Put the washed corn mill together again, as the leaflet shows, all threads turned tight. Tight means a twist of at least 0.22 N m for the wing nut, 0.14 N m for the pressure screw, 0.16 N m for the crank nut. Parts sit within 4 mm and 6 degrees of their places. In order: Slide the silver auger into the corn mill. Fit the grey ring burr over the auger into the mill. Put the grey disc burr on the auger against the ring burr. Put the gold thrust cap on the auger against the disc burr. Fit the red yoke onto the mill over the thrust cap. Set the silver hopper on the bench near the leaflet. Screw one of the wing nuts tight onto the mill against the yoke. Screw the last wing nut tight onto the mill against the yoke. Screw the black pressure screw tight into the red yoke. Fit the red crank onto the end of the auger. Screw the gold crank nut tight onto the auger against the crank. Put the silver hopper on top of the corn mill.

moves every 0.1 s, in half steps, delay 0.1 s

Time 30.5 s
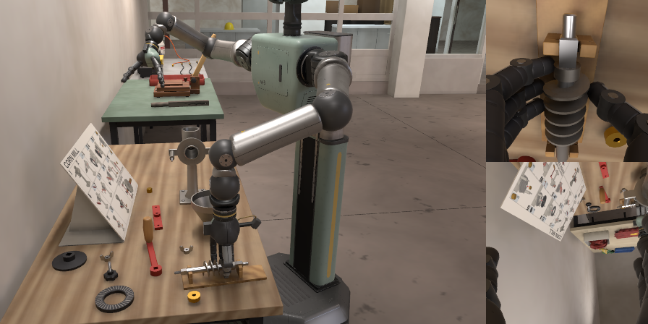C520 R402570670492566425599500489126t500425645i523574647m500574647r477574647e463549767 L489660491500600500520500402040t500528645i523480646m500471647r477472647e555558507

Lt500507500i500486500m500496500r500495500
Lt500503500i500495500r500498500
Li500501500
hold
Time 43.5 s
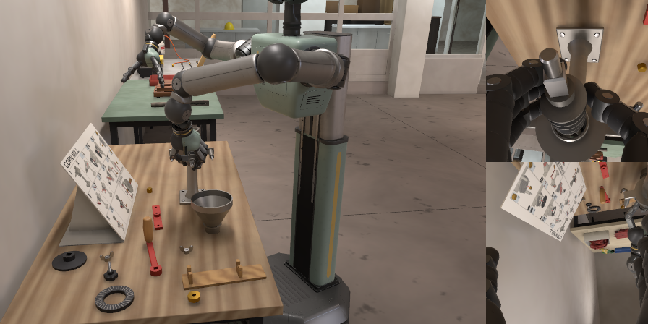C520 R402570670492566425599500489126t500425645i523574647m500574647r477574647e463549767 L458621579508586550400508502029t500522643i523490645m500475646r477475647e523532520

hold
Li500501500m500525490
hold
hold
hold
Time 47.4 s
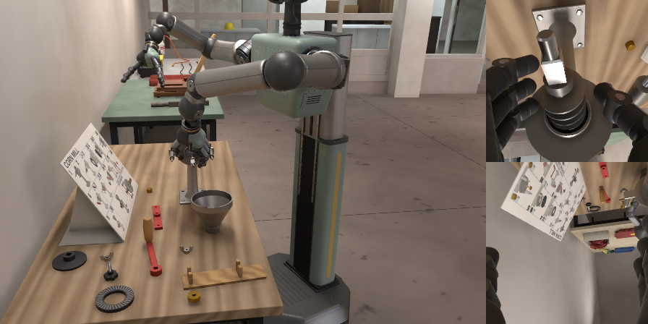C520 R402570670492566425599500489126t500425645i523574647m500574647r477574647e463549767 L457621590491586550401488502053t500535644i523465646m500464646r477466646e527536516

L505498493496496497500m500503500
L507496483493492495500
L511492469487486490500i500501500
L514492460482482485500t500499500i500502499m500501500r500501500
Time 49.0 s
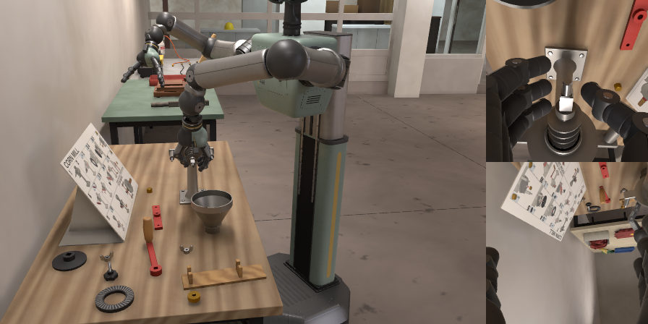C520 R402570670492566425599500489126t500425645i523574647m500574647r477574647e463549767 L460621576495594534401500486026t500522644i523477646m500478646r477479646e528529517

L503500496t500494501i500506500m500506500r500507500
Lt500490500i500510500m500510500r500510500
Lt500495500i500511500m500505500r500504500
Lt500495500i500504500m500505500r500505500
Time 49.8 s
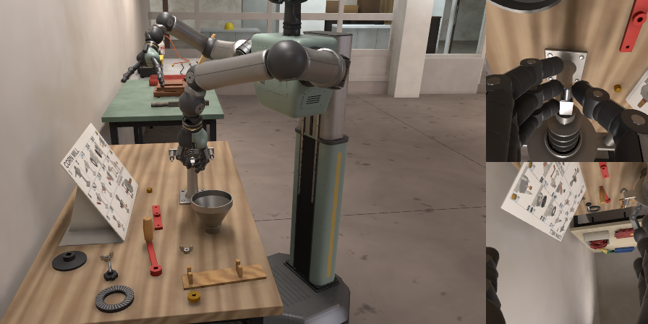C520 R402570670492566425599500489126t500425645i523574647m500574647r477574647e463549767 L460621575495594534401500486007t500513645i523488646m500488646r477487647e528530517

Lt500488494i500505498
Lt500488495i500504499m500508497r500509497
Lt500489495
Lt500490496
hold
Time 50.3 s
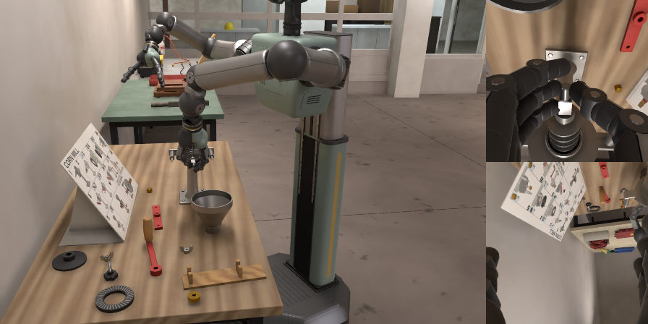C520 R402570670492566425599500489126t500425645i523574647m500574647r477574647e463549767 L461621575495594534401500486005t500511644i523494644m500488646r477488646e528530517

L502498500
L502496502t500491496i500499500
L501494504t500492496m500507497r500508497
L499492508t500492497m500507498
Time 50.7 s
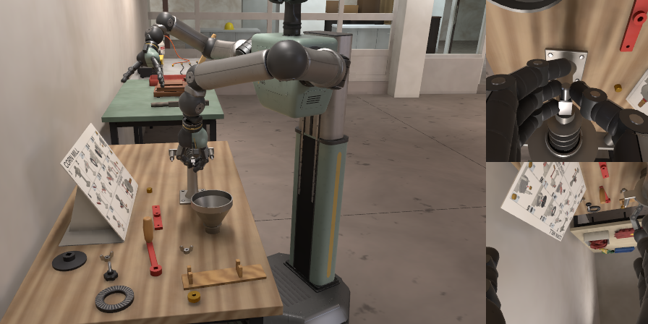C520 R402570670492566425599500489126t500425645i523574647m500574647r477574647e463549767 L460621575495594534401500486005t500511644i523494644m500488646r477488646e528530517

L498490512
L497490518
L498492524
L497496530t500492497
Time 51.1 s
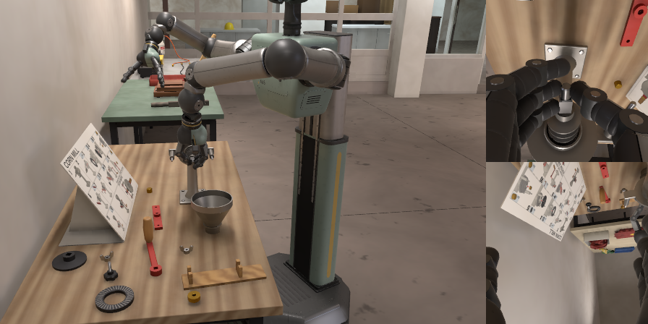C520 R402570670492566425599500489126t500425645i523574647m500574647r477574647e463549767 L460619578495594534401500486005t500511644i523493644m500488646r477488646e527529518

L497498532
L499500534t500493497i500499501
L499500532m500506498r500507498
L500500526t500494497
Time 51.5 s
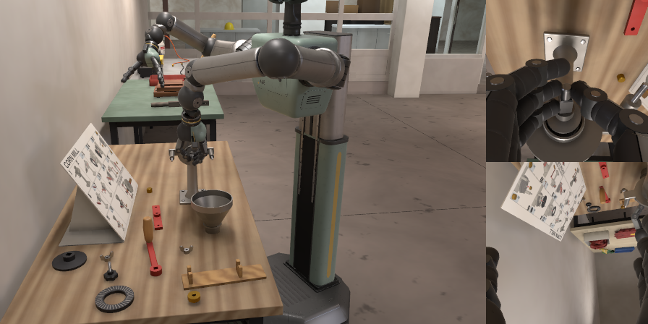C520 R402570670492566425599500489126t500425645i523574647m500574647r477574647e463549767 L459619585495594534401500486005t500512644i523493644m500489646r477488646e523529520

L501500522m500505498r500506498
L501500516
L500500510r500505498
hold
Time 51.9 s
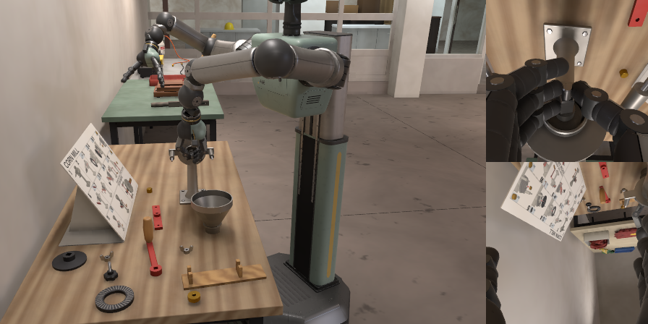C520 R402570670492566425599500489126t500425645i523574647m500574647r477574647e463549767 L458619589495594534401500486005t500512644i523492645m500489646r477489646e521529522

Lt500492497
Lt500491497i500501500m500505498r500506498
hold
Lt500493498m500504499r500505499
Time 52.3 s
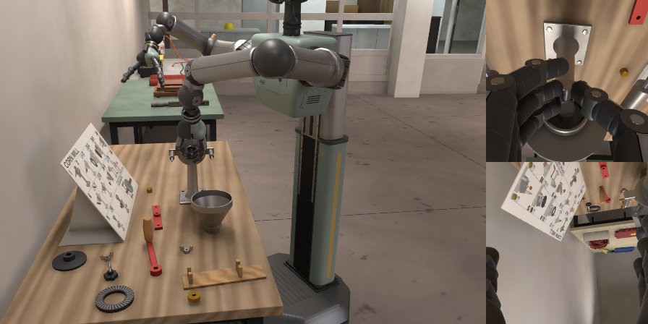C520 R402570671492566425599500489126t500425645i523574647m500574647r477574647e463549767 L458619590495594534401500486005t500512644i523493645m500489646r477489646e520529522

Lt500498499i500499500m500501500r500502500
Lt500501500m500499500r500499500
Li500498500
Lt500501499i500498500
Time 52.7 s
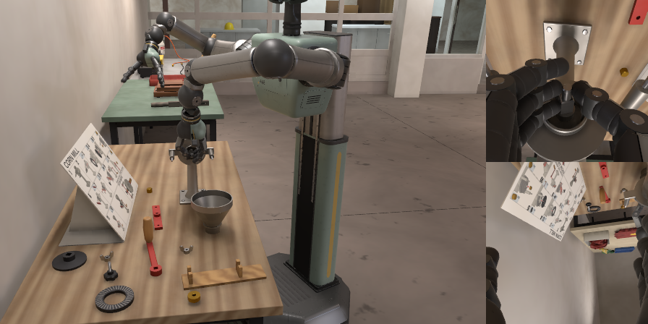C520 R402570670492566425599500489126t500425645i523574647m500574647r477574647e463549767 L458619590495594534401500486008t500513645i523492645m500488647r477488647e520529522

Lt500501499i500498500m500499500r500499500
Lt500503499i500496500m500497500r500497500
Lt500508500i500492501m500493500r500492500
Lt500510500i500488501m500490500r500490500
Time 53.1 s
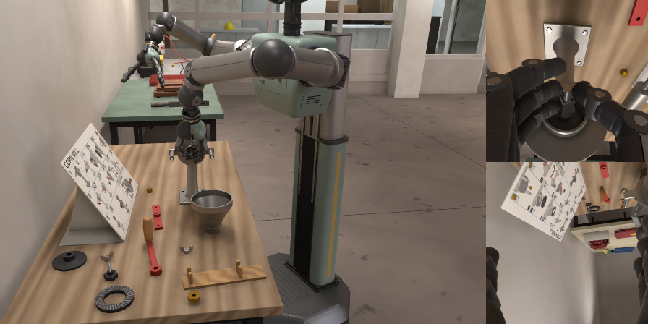C520 R402570670492566425599500489126t500425645i523574647m500574647r477574647e463549767 L458619590495594534401500486011t500515644i523489645m500486646r477486646e520530522

Li500490501
Li500493501
hold
hold
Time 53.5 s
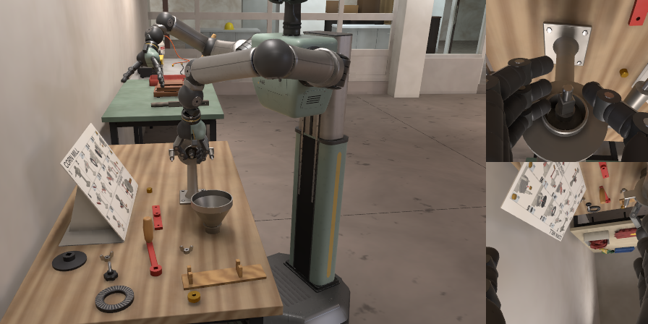C520 R402570670492566425599500489126t500425645i523574647m500574647r477574647e463549767 L458619590495594534401500486029t500524644i523478646m500478646r477477647e520530522

hold
L505486493t500500501
L506472485
L505462479
L508460475
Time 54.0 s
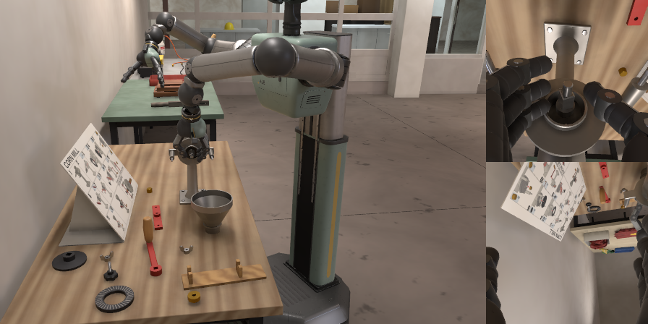C520 R402570670492566425599500489126t500425645i523574647m500574647r477574647e463549767 L458616588495594534401500486030t500525645i523478647m500477646r477477647e522528521

L517464468
L530474462e537480485
L552486451496500499500
L570496442494500499500
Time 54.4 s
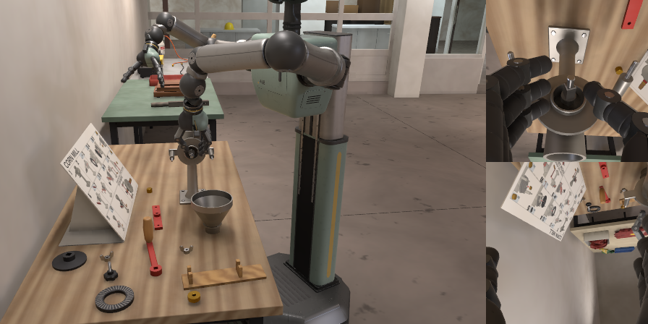C520 R402570670492566425599500489126t500425645i523574647m500574647r477574647e463549767 L461609581495594534401500486030t500525645i523478647m500477646r477477647e529524518

L583498436492500499500
L585492432492500499500
L578492439494500497500
L564496451496500497500
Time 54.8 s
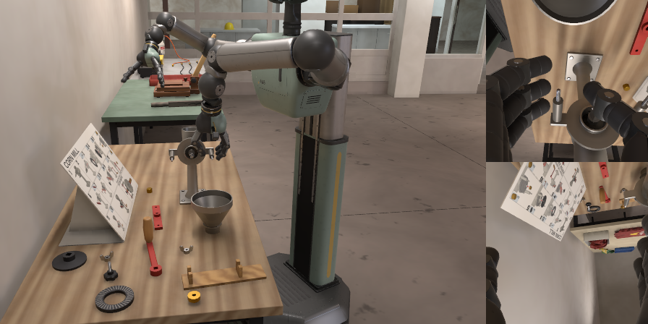C520 R402570670492566425599500489126t500425645i523574647m500574647r477574647e463549767 L477608568495596529401499486030t500525645i523478647m500477646r477477647e546523511

L544498464
L528498476e531494497
L516498488e514492500
Le500500500
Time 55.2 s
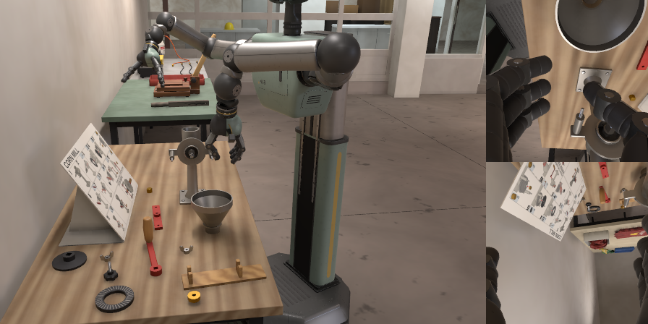C520 R402570670492566425599500489126t500425645i523574647m500574647r477574647e463549767 L487607559496596527401500486030t500525645i523478647m500477646r477477647e558524509

hold
hold
hold
hold
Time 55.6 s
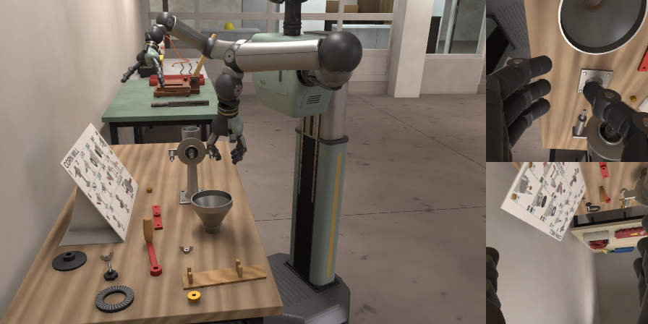C520 R402570670492566425599500489126t500425645i523574647m500574647r477574647e463549767 L488607559496596527401500486030t500525645i523478647m500477646r477477647e558524508

B501502496
B502509483
B504520466
B506529451
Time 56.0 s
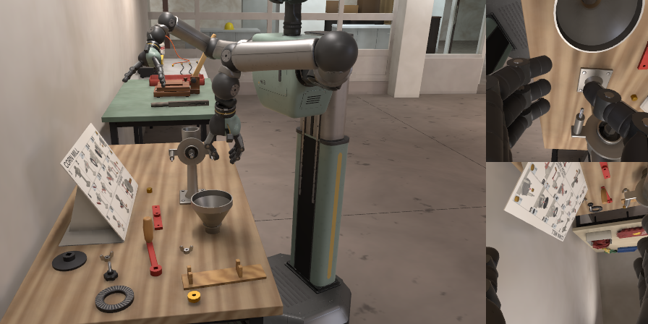C520 R403570674489566425599500486126t500425645i523574647m500574647r477574647e466549767 L485607559497596527401500489030t500525645i523478647m500477646r477477647e556524507

L505500493500500500500 B508535440
B509537435
B508536436
B507532443
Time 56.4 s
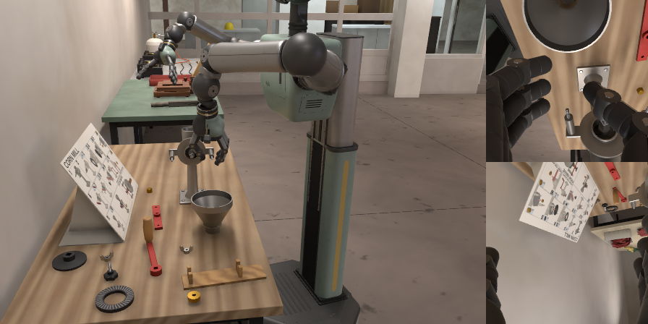C520 R414570684476566429595501468126t500425645i523574647m500574647r477574647e491549767 L474607557502596527400500507030t500525645i523478647m500477646r477477647e535524495

B506526453
L504498503 B504518469
B502508486
B500506489
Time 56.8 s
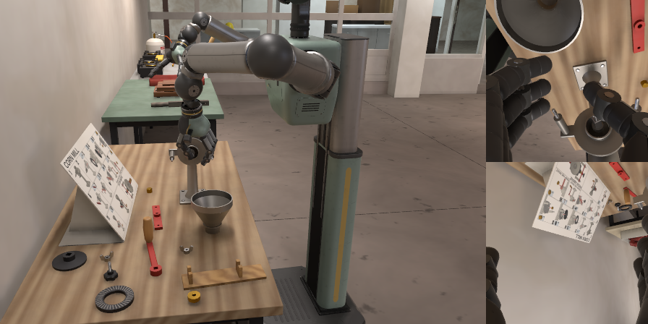C520 R422570692467566432590500457126t500425645i523574647m500574647r477574647e511549763 L466607558506596526402500520030t500525645i523478647m500477646r477477647e516524488

B498512478
B496523460
B496531447
B496536439
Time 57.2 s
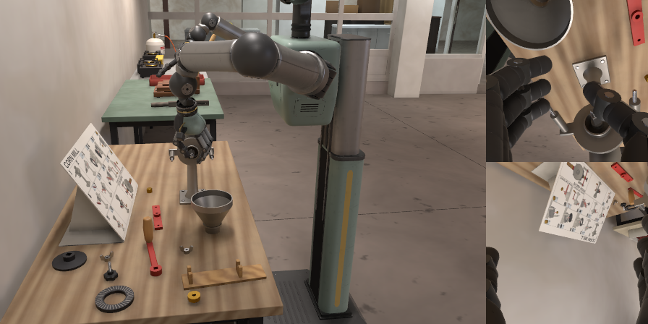C520 R430571699462566435586500449126t500425645i523574647m500574647r477574647e523549761 L463607561508596525404500528030t500525645i523478647m500477646r477477647e508524486

B495539435
B495537438
B496531446
B498524457
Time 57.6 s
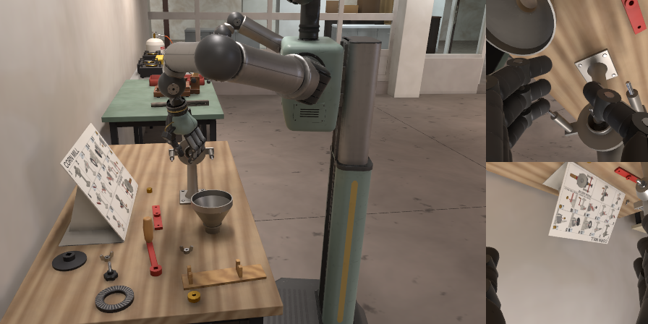C520 R451570704450566444575500434126t500425645i523574647m500574647r477574647e554549750 L457607563512596524411500545030t500525645i523478647m500477646r477477647e488524483

B499514474
B499506488
B496506487
B492514473
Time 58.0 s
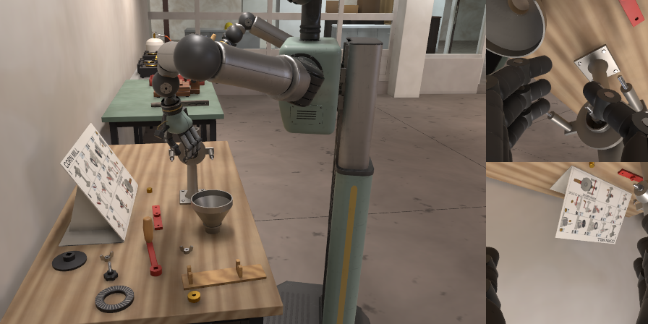C520 R459570707446566448570500428126t500425645i523574647m500574647r477574647e567549743 L454607565514596523414500552030t500525645i523478647m500477646r477477647e477524483

B487524455
B484531443
B483535436
B483535435
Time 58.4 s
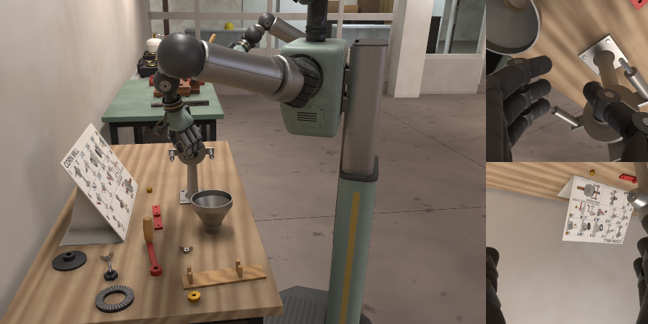C520 R480570709439566456559500419126t500425645i523574647m500574647r477574647e588549732 L456607570517596521423500564030t500525645i523478647m500477646r477477647e468524484

B484532440
B487526450
B491519463
B495509481
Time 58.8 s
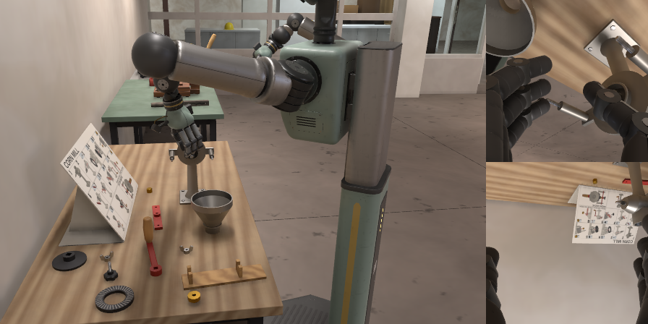C520 R504570708432566467544500410126t500425645i523574647m500574647r477574647e617549711 L457607575521596518435500576030t500525645i523478647m500477646r477477647e453524489

hold
hold
hold
hold
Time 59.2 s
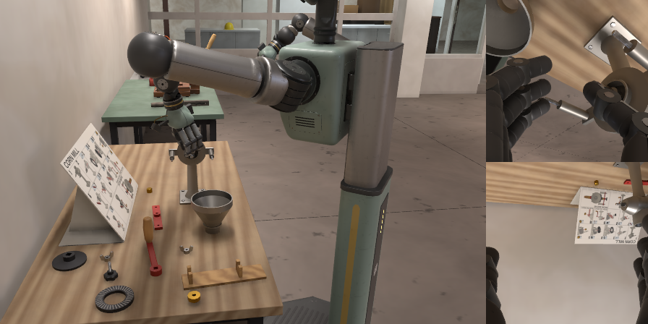C520 R506570708432566468543500410126t500425645i523574647m500574647r477574647e621549707 L457607576521596517436500577030t500525645i523478647m500477646r477477647e451524490

hold
hold
hold
hold
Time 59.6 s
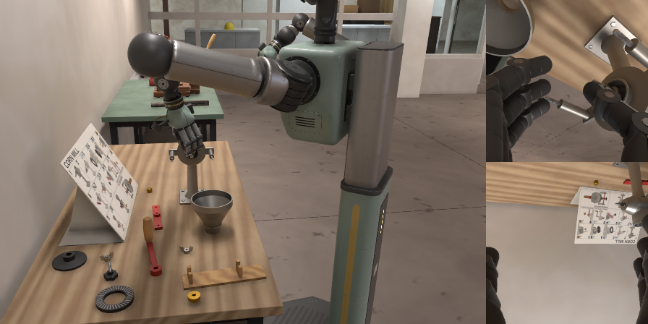C520 R507570708432566468543500410126t500425645i523574647m500574647r477574647e621549707 L457607576521596517436500577030t500525645i523478647m500477646r477477647e451524490

hold
L501500496
L497504483502498500500t500503500i500496500m500496500r500497500
L493510467502494502500t500507500i500492500m500493500r500493500
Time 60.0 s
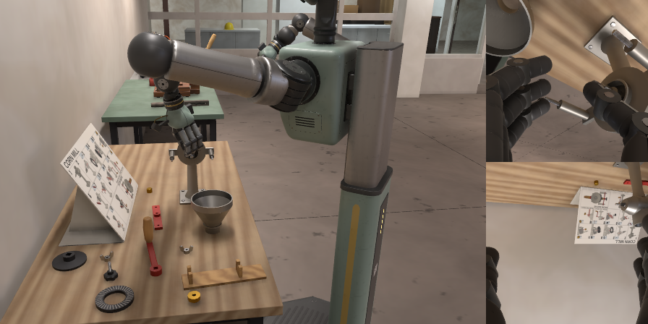C520 R507570708432566468543500410126t500425645i523574647m500574647r477574647e621549707 L457607576521596517436500577030t500525645i523478647m500477646r477477647e451524490

L488518446504486503500t500510500i500490500m500490500r500490500
L482524432505480505500t500512500i500488500m500489500r500489500
L481528428505478505500t500513500i500488500m500488500r500488500
L481528426505474505500t500513500i500488500m500488500r500488500
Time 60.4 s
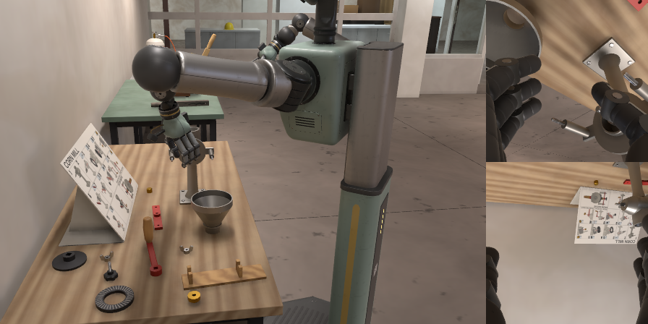C520 R507570708432566468543500410126t500425645i523574647m500574647r477574647e621549707 L453612564516596522428496569050t500534645i523466647m500467647r477466647e456529478

L481528426505472505500t500513500i500488500m500488500r500488500
L481528428506472503500t500513500i500488500m500488500r500488500
L481528428506470503500t500513500i500488500m500488500r500488500
L479528426506470503500t500513500i500488500m500488500r500488500
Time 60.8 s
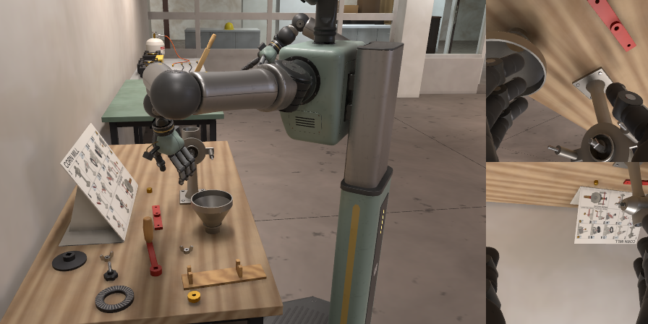C520 R507570708432566468543500410126t500425645i523574647m500574647r477574647e621549707 L448618549508595529415492552078t500548646i523452647m500453647r477452647e468539461

L479528426504470501500t500513500i500488500m500488500r500488500
L479528428502468498500t500513500i500488500m500488500r500488500
L479526430500468498500t500509499
L479524430498470498500
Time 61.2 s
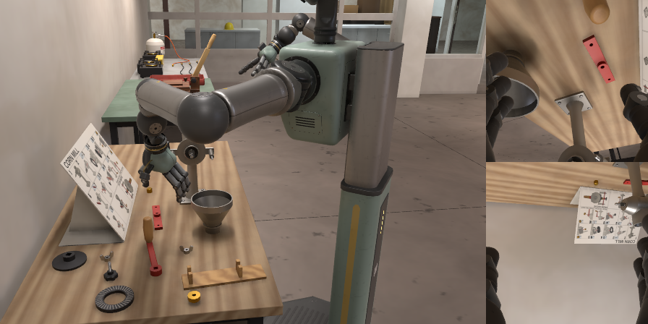C520 R507570708432566468543500410126t500425645i523574647m500574647r477574647e621549707 L443624533501595533405491530107t500563646i523438647m500438647r477438647e482548450

L477524428498470498500t500503499e544526480
L477524428497472495500e535520485
L477524428495472495500e524508490
L477524428493474495500
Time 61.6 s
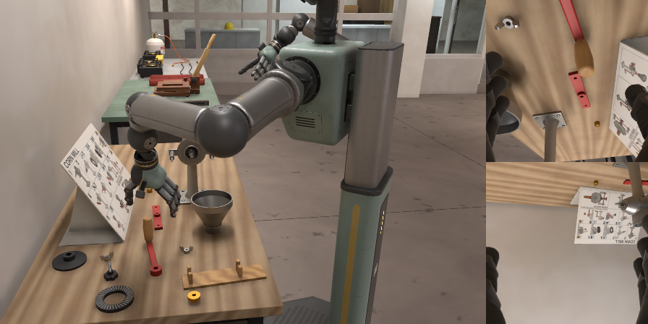C520 R507570708432566468543500410126t500425645i523574647m500574647r477574647e621549707 L437630517497595531401494509113t500566645i523435647m500436647r477435647e492553445

L479520430493476495500
L477520428491476495500
L477520426489476494500
L477518428487478494500
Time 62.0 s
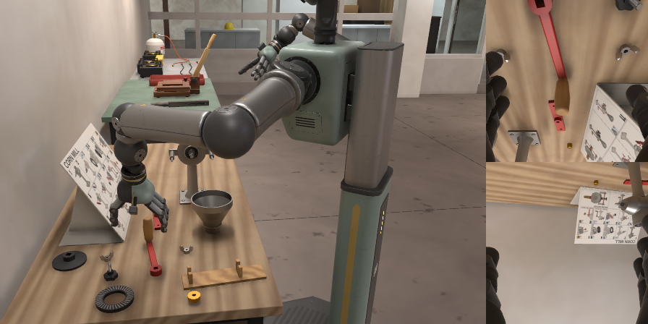C520 R507570708432566468543500410126t500425645i523574647m500574647r477574647e621549707 L432635501496597524400498491113t500566645i523435647m500436647r477435647e495553444

L477518430487480494500
L479520430487482494500
L479520428485484494500
L479520426484484496500
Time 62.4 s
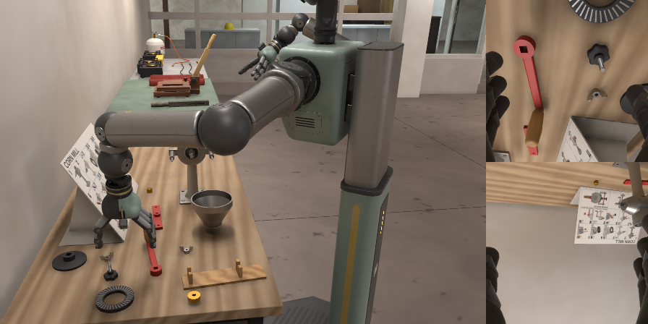C520 R507570708432566468543500410126t500425645i523574647m500574647r477574647e621549707 L427639485498599514403502476113t500566645i523435647m500436647r477435647e493552444

L481522428484486496500
L482528432484488496500
L487540451488492498500
L494548473492494499500
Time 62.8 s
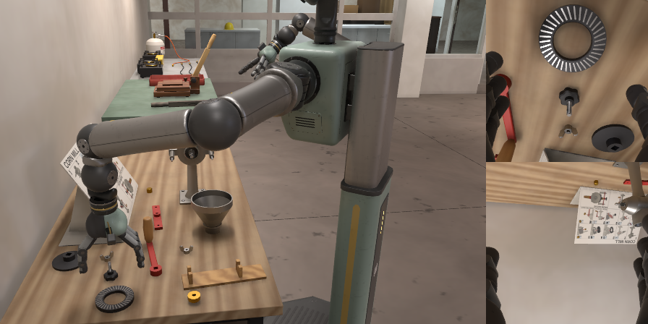C520 R507570708432566468543500410126t500425645i523574647m500574647r477574647e621549707 L422645470501600503406502467113t500566645i523435647m500436647r477435647e488550447

L498544488
L501532496
L502516500
L504504501
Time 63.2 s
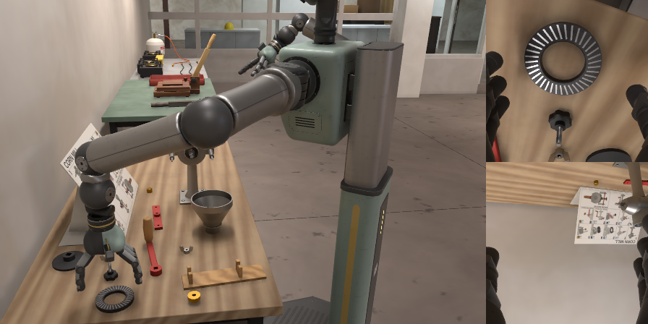C520 R507570708432566468543500410126t500425645i523574647m500574647r477574647e621549707 L421654468501600501406502465113t500566645i523435647m500436647r477435647e484550449

hold
hold
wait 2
L502498502
hold
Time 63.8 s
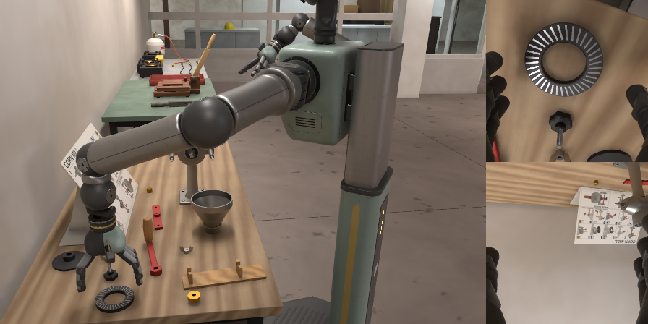C520 R507570708432566468543500410126t500425645i523574647m500574647r477574647e621549707 L421655468501600501406501465113t500566645i523435647m500436647r477435647e484550449

hold
hold
L504506499t500495500i500502500m500503500r500502500
L507516497i500504500m500504500r500504500
L509528495
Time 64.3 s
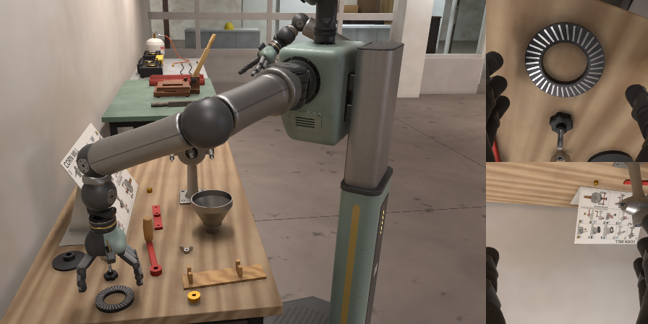C520 R507570708432566468543500410126t500425645i523574647m500574647r477574647e621549707 L422656468501600501406501465110t500564645i523436647m500437647r477436647e484550449

L507536495t500500501i500499500m500499500r500499500
L507536497t500493502i500502501m500503501r500502501
L504530499t500499500i500501500m500501500r500501500
L502518500t500495501i500503500m500503500r500503500
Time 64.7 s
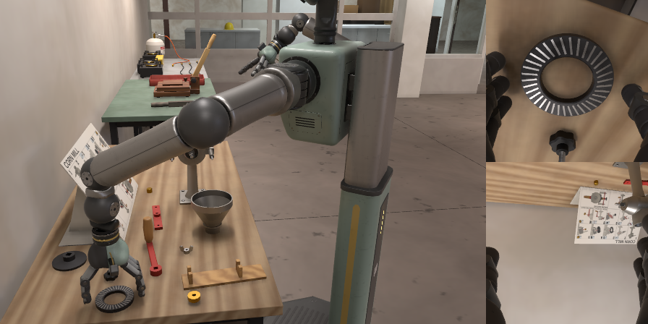C520 R507570708432566468543500410126t500425645i523574647m500574647r477574647e621549707 L423663467501600501406502465104t500561646i523438647m500439647r477438647e483551450

L502510498t500488501i500507501m500507501r500507501
Lt500502499i500500499m500500499r500500499
Lt500497500i500501500m500501500r500501500
Lt500505499i500498499m500496499r500497499
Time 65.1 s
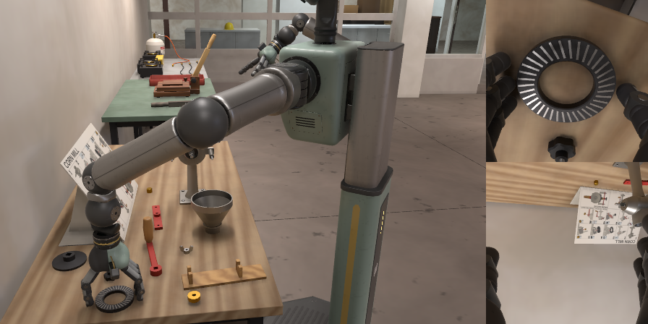C520 R507570708432566468543500410126t500425645i523574647m500574647r477574647e621549707 L423665467500600501406501465097t500558646i523442647m500443647r477442648e482551450

Lt500505498i500497499
Lt500506498
L502500500t500505499
Lt500502500
